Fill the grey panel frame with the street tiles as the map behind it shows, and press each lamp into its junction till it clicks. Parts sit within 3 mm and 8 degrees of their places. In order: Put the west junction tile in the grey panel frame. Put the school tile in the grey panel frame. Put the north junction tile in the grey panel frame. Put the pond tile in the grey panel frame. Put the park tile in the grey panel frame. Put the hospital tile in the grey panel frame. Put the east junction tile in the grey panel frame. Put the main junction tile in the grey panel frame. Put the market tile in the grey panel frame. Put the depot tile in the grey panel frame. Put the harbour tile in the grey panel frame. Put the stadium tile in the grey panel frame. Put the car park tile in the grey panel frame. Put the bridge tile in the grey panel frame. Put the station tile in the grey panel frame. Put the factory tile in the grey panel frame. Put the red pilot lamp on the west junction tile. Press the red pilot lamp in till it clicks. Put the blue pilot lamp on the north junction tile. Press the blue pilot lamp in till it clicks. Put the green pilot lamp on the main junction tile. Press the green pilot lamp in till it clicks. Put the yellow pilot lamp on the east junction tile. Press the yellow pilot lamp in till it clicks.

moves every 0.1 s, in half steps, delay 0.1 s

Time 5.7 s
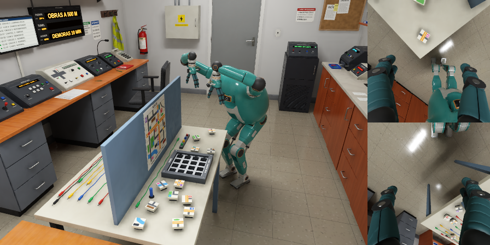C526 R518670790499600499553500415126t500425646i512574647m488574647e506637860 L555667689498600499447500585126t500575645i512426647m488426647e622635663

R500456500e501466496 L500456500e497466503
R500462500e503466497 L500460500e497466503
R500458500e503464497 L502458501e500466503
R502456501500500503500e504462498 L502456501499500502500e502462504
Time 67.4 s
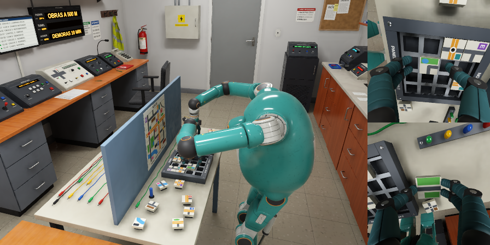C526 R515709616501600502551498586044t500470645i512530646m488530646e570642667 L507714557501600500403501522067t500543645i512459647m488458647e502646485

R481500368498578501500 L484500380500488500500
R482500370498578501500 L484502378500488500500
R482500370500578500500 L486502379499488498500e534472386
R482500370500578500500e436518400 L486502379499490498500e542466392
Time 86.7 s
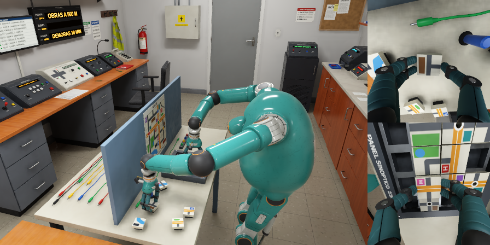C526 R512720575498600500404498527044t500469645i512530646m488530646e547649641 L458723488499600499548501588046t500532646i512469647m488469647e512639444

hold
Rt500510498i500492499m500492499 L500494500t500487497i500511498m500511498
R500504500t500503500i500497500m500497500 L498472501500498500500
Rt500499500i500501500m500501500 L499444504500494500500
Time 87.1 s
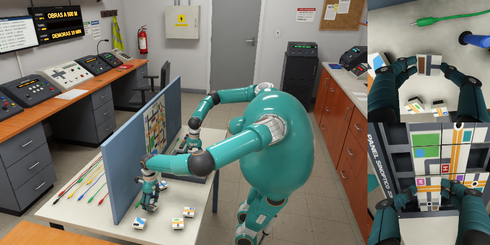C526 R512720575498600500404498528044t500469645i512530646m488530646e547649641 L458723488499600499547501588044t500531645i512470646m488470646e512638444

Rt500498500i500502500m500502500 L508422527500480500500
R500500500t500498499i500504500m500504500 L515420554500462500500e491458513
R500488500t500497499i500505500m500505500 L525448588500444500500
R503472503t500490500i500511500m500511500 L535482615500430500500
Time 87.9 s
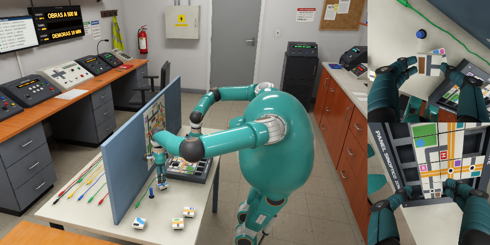C526 R516712581499600500408499538067t500457645i512542646m488542646e549645646 L468706523500600499474501596044t500531645i512470646m488470646e505632458

R570482607500542500500m500500501 L539500628500422500500
R573480608499542498500 L541500628500422500500
R572480606499542498500 L540500626500420500500
R570482607499542498500 L537502623501424502500
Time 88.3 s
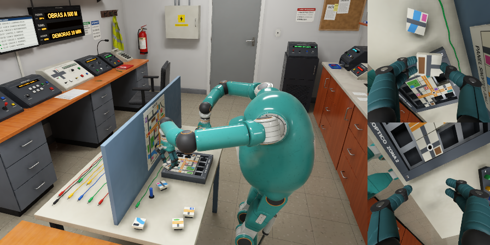C526 R531708604499600500424499565068t500457646i512542646m488542647e567640665 L477706550502600499425502567044t500531645i512470646m488470646e501636478

R570482605499542498500 L532510603501436502500e504506593
R566482600499540498500 L524520576500452500500
R554486580501532498500 L512522542500472500500
R537490556502522499500 L504520513
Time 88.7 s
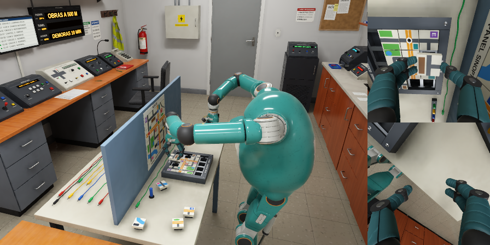C526 R546704626500600500447500585068t500457646i512542646m488542647e593631679 L483709571502600499405502530044t500531645i512470646m488470646e501638498

R518494528 L499512498
R505498509500504500500
hold
hold
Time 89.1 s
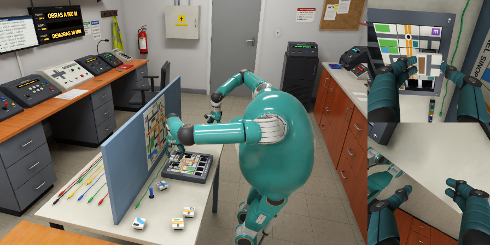C526 R549703631500600500454500589068t500457646i512542646m488542647e602626681 L484711571501600499404502528044t500531645i512470646m488470646e502640500

R500500500
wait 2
L500514500
L502528499
L502534501
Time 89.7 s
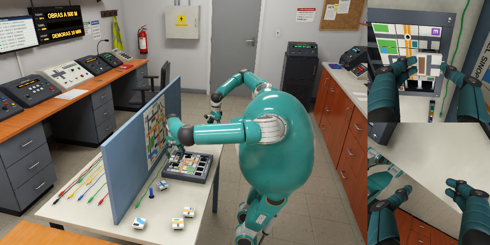C526 R549703631500600500453500589068t500457646i512542646m488542647e602626681 L484713571502600499404502528044t500531645i512470646m488470646e502640500

L501528502
L502522499
L502516499
L500508500
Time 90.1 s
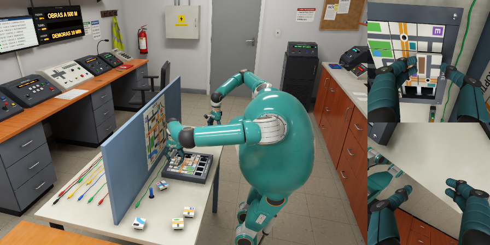C526 R549703631500600500453500589068t500457646i512542646m488542647e602626681 L484719571502600499404502528044t500531645i512470646m488470646e503643501

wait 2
L500504500t500493499i500505499m500505499
Lt500501500i500501500m500501500
Lt500502500i500499500m500499500
L500500500t500503500i500498500m500498500
L498488499t500504500i500496500m500496500
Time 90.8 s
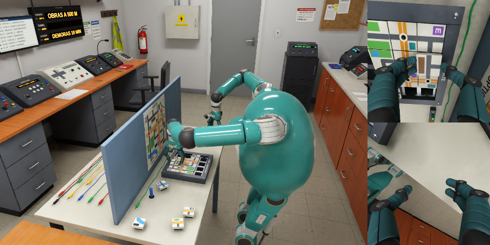C526 R549703631500600500453500589068t500457646i512542646m488542647e602626681 L484719571501600500404501528046t500532645i512469646m488469647e503644501

L496474495t500509500i500492500m500492500
L490464474500496500500t500510500i500491500m500491500
L482466445500492500500
R500500500 L468478409500492500500
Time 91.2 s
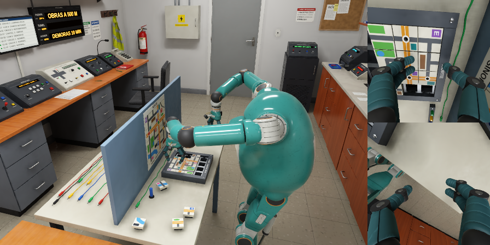C526 R549703631500600500453500589068t500457646i512542646m488542647e602626681 L483715569501600499404501527060t500539645i512462647m488462647e502641498

L461494386
L458500375499498498500
L458500375
L458500375
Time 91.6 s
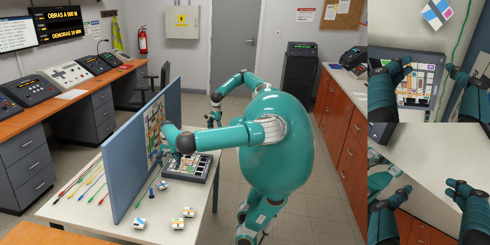C526 R549703631500600500453500588068t500457646i512542646m488542647e602626681 L475712546501600500403501524067t500543645i512459646m488459647e501638478

L459502377500498500500
L456500375
L456500375
L458500375500498500500
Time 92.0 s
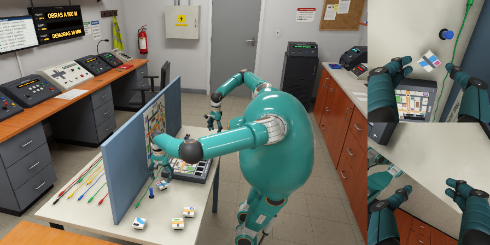C526 R549703631500600500453500589068t500457646i512542646m488542647e602626681 L466712520501600500403501523067t500543645i512459646m488459647e505636459

L458500377
L458500377
L459500377500498500500
L456500375
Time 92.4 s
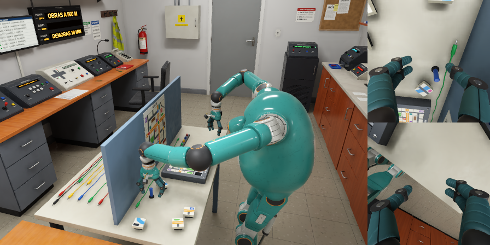C526 R549703631500600500453500589068t500457646i512542646m488542647e602626681 L457712493501600500402501522067t500543645i512459646m488459647e511634446

L459502379
L465506398498498501500
L473512420
L485516454
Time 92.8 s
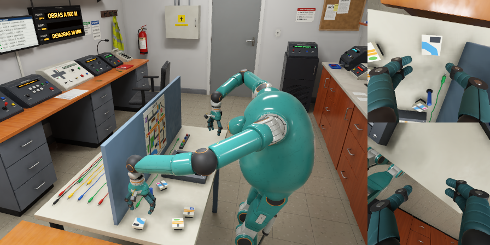C526 R549703631500600500453500589068t500457646i512542646m488542647e602626681 L448712468502600500402502520067t500543645i512459646m488459647e514635441

L495516483
L499510498
L498504501
hold
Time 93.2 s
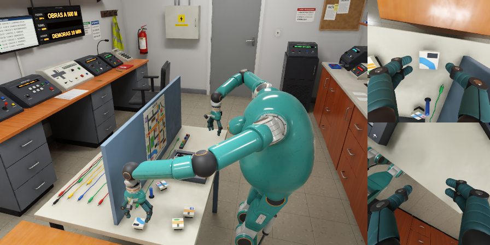C526 R549703631500600500453500589068t500457646i512542646m488542647e602626681 L446715461501600500402502520067t500543645i512459646m488459647e514637441

hold
hold
L501512504t500495500i500505500m500505500
L502524506
L502532506t500495500i500505500m500505500
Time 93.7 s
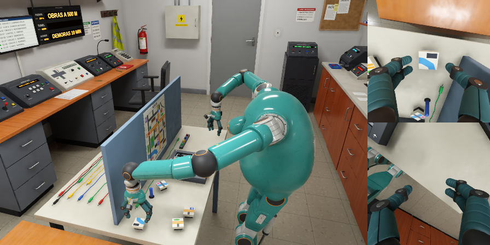C526 R549703631500600500453500588068t500457646i512542646m488542647e602626681 L446716462501600500402501520066t500543645i512459646m488459647e514637441

L499530502500502500500t500495500i500505500m500505500
L501526502t500495500i500505500m500505500
L501518502t500495500i500505500m500505500
Lt500496500i500505500m500505500
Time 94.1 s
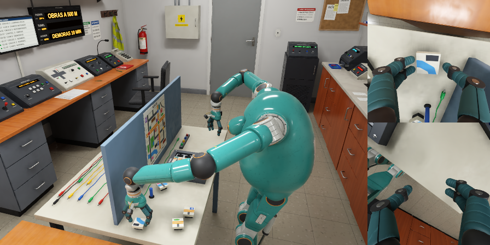C526 R549703631500600500453500588068t500457646i512542646m488542647e602626681 L446723463502600500402502521054t500536645i512465647m488465647e513641443

Lt500496500i500505500m500505500
Lt500496500i500505500m500505500
L499500498t500500501i500501500m500501500
Lt500495499i500503499m500503499
L500500500t500490497i500507498m500507498
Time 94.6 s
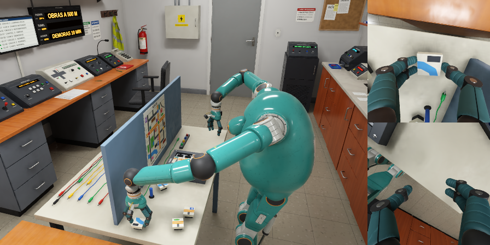C526 R549703631500600500453500589068t500457646i512542646m488542647e602626681 L446724463501600500402501521047t500533646i512470647m488470647e513641443

Lt500486497i500510498m500510498
Lt500487497
L500494500t500487497i500510498m500511498
L500470500500502500500
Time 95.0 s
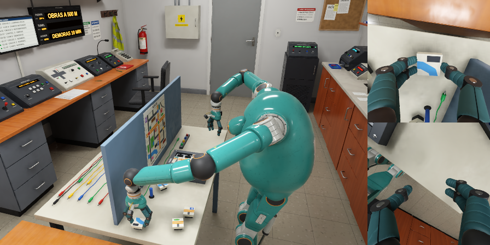C526 R549703631500600500453500589068t500457646i512542646m488542647e602626681 L446724463501600500402501521044t500531645i512470646m488470646e513641443

L504444505500506500500t500487497
L521432531500520500500
L544438560499534498500e514452475
L564462586499542498500e512462482
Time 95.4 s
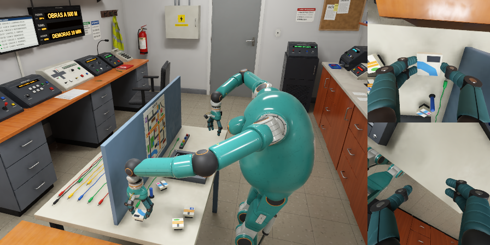C526 R549703631500600500453500589068t500457646i512542646m488542647e602626681 L449712467501600499405501531044t500531645i512470646m488471646e515636440

L577488601501548498500
L581498608502552499500
L581500610502552499500
L581500610502550499500
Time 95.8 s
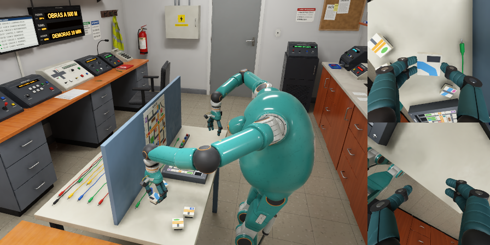C526 R549703631500600500453500588068t500457646i512542646m488542647e602626681 L465709488501600499422501563044t500531645i512470646m488471646e516630438

L581500608499550498500
L581500608499552498500
L579500608501552498500e467508553
L581502608502552499500e466510564
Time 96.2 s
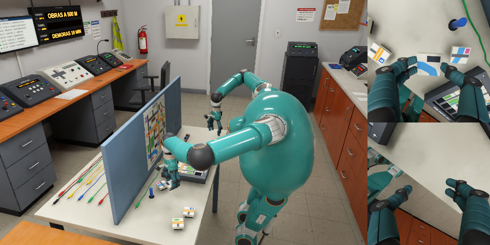C526 R549703631500600500453500589068t500457646i512542646m488542647e602626681 L483709512500600498451502587044t500531645i512470646m488471646e512632444

L581500610502550499500
L581498608502550499500
L581500608499552498500
L581500608499552498500
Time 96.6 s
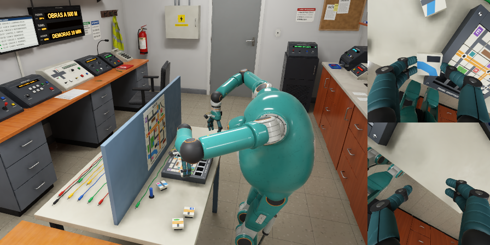C526 R549703631500600500453500589068t500457646i512542646m488542647e602626681 L500709535500600498487502599044t500531645i512470646m488471646e505635460

L580500606502550499500
L570502592502542499500
L554504574500534500500
L532508545500522500500
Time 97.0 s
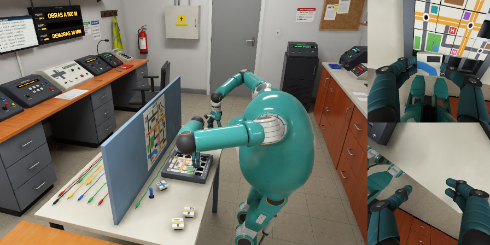C526 R549703631500600500453500589068t500457646i512542646m488542647e602626681 L517709556500600498521502598044t500531645i512470646m488471646e501639482

L514510519502510499500
L505508505
hold
hold
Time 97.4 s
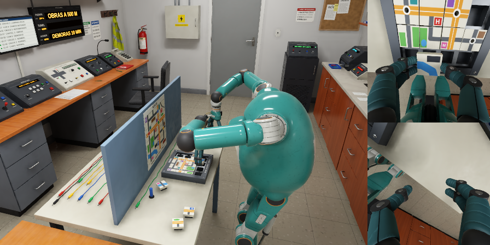C526 R549703631500600500453500588068t500457646i512542646m488542647e602626681 L520711560500600499529501596044t500531645i512470646m488471646e501641489

hold
hold
L499518498
L501534498
L502540499e504516505
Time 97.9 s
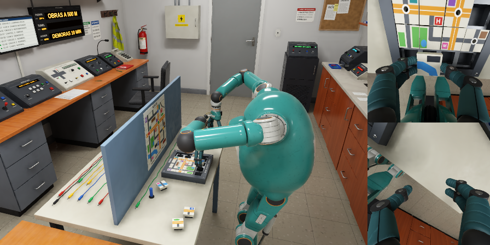C526 R549703631500600500453500589068t500457646i512542646m488542647e602626681 L520714560500600499529501596044t500531645i512470646m488471646e501642489

L500534500
L500528500
L502524499
L500514500
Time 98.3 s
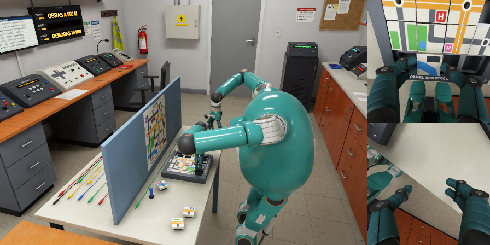C526 R549703631500600500453500589068t500457646i512542646m488542647e602626681 L520720560500600499529501596044t500531645i512470646m488471646e502645490

L500504500
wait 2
L500500500t500493499i500505499m500505499
L500502500t500499500i500501500m500501500
Lt500501500i500498500m500498500
L500496500t500503500i500497500m500497500
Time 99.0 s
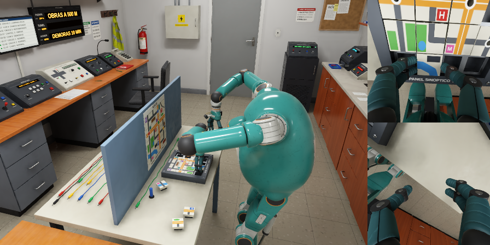C526 R549703631500600500453500588068t500457646i512542646m488542647e602626681 L520722560500600499528501596045t500532645i512470646m488470647e502646490

L500478500t500504500i500496500m500496500
L496462495t500508500i500492500m500492500
L490458472498494501500t500508500i500491500m500490500
L484466442498488501500i500492500m500492500
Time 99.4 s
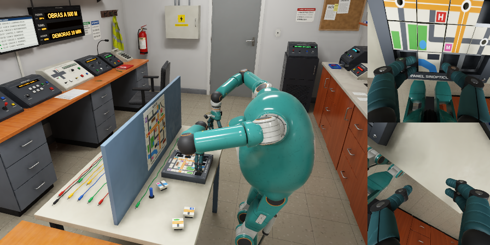C526 R549703631500600500453500589068t500457646i512542646m488542647e602626681 L520718560499600499528501596054t500537645i512466646m488466647e501644489

L470480409500486500500
L463494384499488498500t500502500
L460500374499488498500t500501500
L460500374500490500500
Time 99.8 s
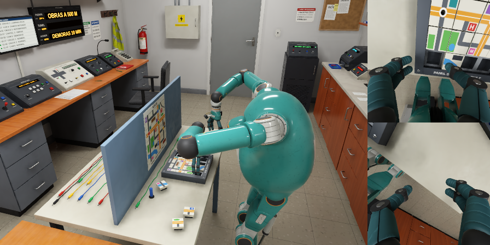C526 R549703631500600500453500589068t500457646i512542646m488542647e602626681 L514713542500600498520502598067t500542645i512458646m488458647e502639470

L460502374500490500500
L462502374500490500500e554462391
L462500374498488501500
L460500374498488501500
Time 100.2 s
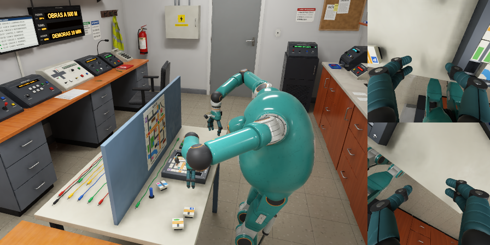C526 R549703631500600500453500589068t500457646i512542646m488542647e602626681 L505713514500600499512501599067t500543645i512458646m488458647e512632444

L457502373500490500500
L459500372500490500500
L460500374500490500500
L461500378500490500500
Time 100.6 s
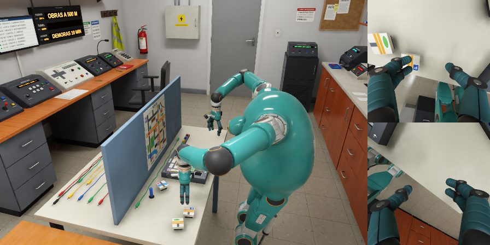C526 R549703631500600500453500589068t500457646i512542646m488542647e602626681 L496713487500600499504501600067t500543645i512458646m488458647e527624426

L465502393498490501500
L471504415498492501500
L483506447
L493508475
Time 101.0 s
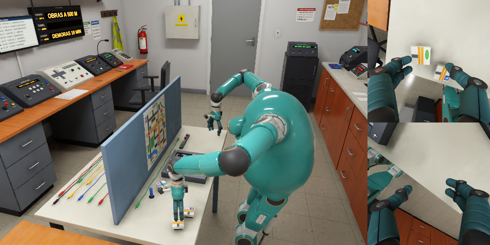C526 R549703631500600500453500589068t500457646i512542646m488542647e602626681 L489714464500600499497501600067t500543645i512458646m488458647e536620419

L498506492
hold
hold
hold
hold
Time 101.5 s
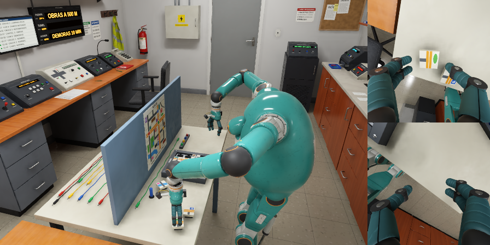C526 R549703631500600500453500589068t500457646i512542646m488542647e602626681 L488715461500600498496502600067t500543645i512458646m488458647e537620419

L502512501500498500500t500495500i500505500m500505500
L502526501
L504534501t500495500i500505500m500505500e488510508
L502534501t500495500i500505500m500505500
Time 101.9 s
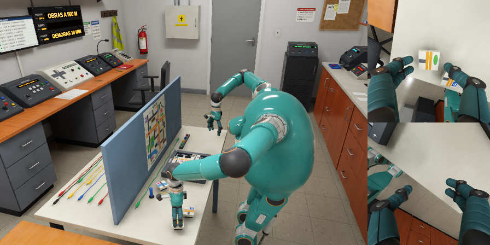C526 R549703631500600500453500588068t500457646i512542646m488542647e602626681 L488719461500600498495502600060t500539645i512462646m488462647e536621419

L500526500t500495500i500505500m500505500
L502520499t500495500i500505500m500505500
L500510500t500495500i500505500m500505500
Lt500495500i500505500m500505500
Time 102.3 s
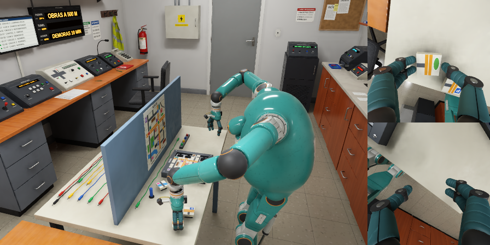C526 R549703631500600500453500588068t500457646i512542646m488542647e602626680 L489724461500600498496502600050t500534645i512467647m488467647e534623420

L500500500t500495500i500505500m500505500
Lt500499500i500501500m500501500
Lt500494499i500504499m500504499
Lt500489497i500508498m500508498
Lt500486496i500510497m500511497
Li500510498
L500494500t500486497i500510498m500511498
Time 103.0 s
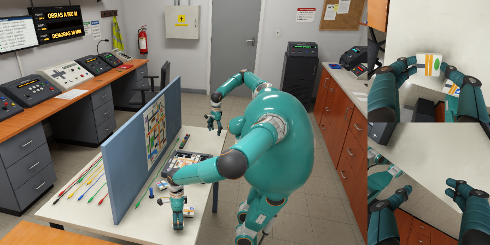C526 R549703631500600500453500589068t500457646i512542646m488542647e602626681 L488724461500600498496502600044t500531645i512470646m488470646e534623420

L500472500500498500500
L500446506500494500500
L504432534500486500500
L507434567500478500500
